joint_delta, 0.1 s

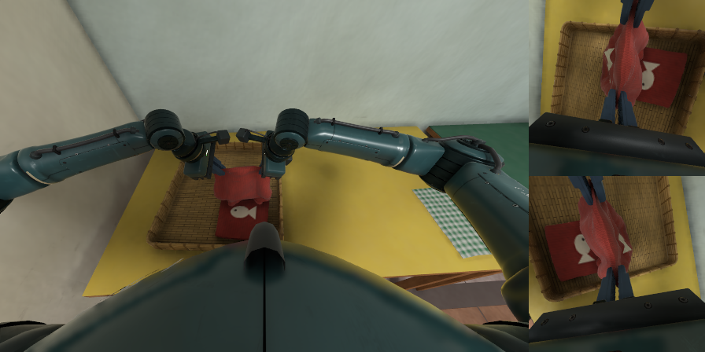R joints 72 25 -80 108 58 -78 -10, 464 4 195, 33 27 -90, 94 -2 34, 7. L joints 69 50 -77 117 67 -69 -28, 462 130 193, 32 -30 -90, -94 3 -34, 7. Torso joints 446. Base. Head 0 50. Camera 106 0 589, 64 0 -77, 0 -100 0

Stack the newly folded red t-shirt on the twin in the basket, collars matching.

R482506484534457503531498 L476517490537452519527499 B500500500
